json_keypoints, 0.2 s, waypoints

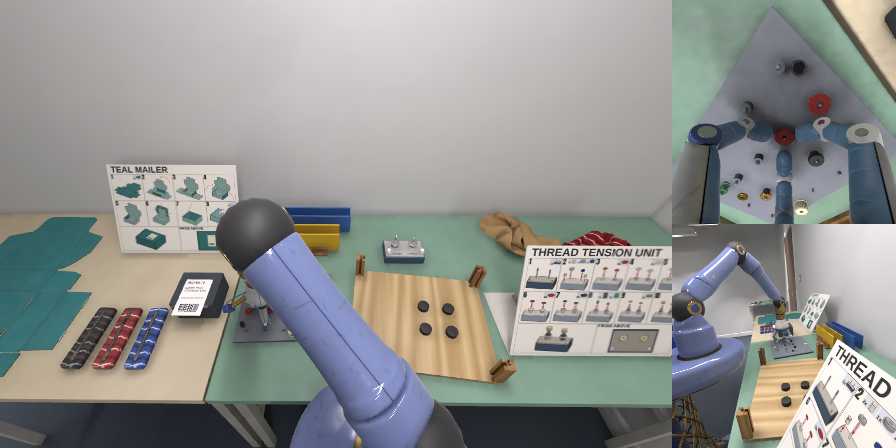R 499 177 20, -1 -1 -100, 99 -10 -1, 29, tips 0 -22 133, 19 11 133, -19 11 132. Base. Camera 18 126 789, 69 -22 -69, -31 -95 0
{"arm": {"points": [499.5, 177.8, 140.0, 474.3, 179.3, 20.2, 522.7, 174.4, 19.8], "thumb": [0.0, -22.5, 132.9], "index": [19.1, 11.1, 132.5], "middle": [-19.2, 11.3, 132.5]}, "base": [0.0, 0.0, 0.000]}

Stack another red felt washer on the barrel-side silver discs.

{"arm": {"points": [499.5, 178.3, 136.6, 474.3, 179.9, 16.8, 522.9, 175.0, 16.5], "thumb": [0.0, -21.6, 132.0], "index": [20.2, 10.9, 132.2], "middle": [-19.7, 11.9, 132.1]}}
